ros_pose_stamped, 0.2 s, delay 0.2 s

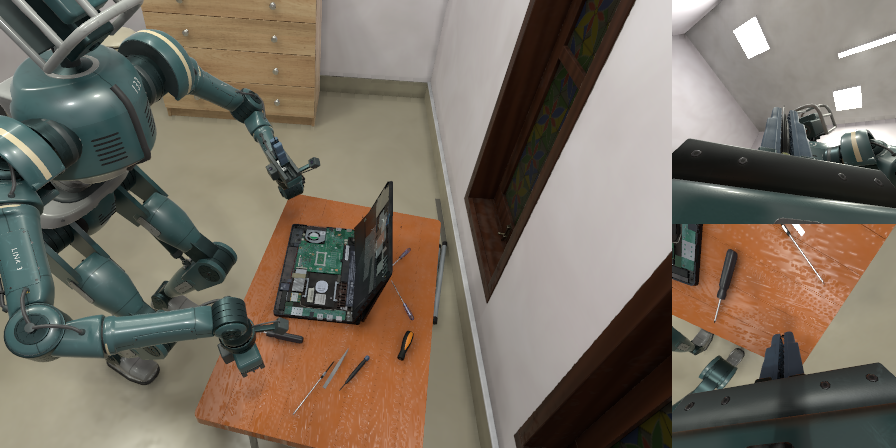R 524 -228 142, 6 13 -99, 75 -66 -5, 4. L 370 214 378, -1 -35 94, -81 55 20, 9. Base. Camera 828 -630 1069, -23 67 -71, 93 37 5
right_pose: {position: {x: 0.5238, y: -0.2283, z: 0.1423}, orientation: {x: -0.909, y: -0.410, z: -0.054, w: 0.050}}
right_gripper: {position: 0.0036}
left_pose: {position: {x: 0.3697, y: 0.2137, z: 0.3777}, orientation: {x: 0.155, y: -0.083, z: 0.449, w: 0.876}}
left_gripper: {position: 0.0087}
base: {forward: 0.0000, left: 0.0000, turn_left: 0.000}

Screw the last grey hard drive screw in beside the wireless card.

right_pose: {position: {x: 0.5121, y: -0.1440, z: 0.2439}, orientation: {x: -0.898, y: -0.414, z: -0.095, w: 0.112}}
right_gripper: {position: 0.0052}
left_pose: {position: {x: 0.3696, y: 0.2136, z: 0.3778}, orientation: {x: 0.155, y: -0.083, z: 0.449, w: 0.876}}
left_gripper: {position: 0.0000}
base: {forward: 0.0000, left: -0.0001, turn_left: -0.001}
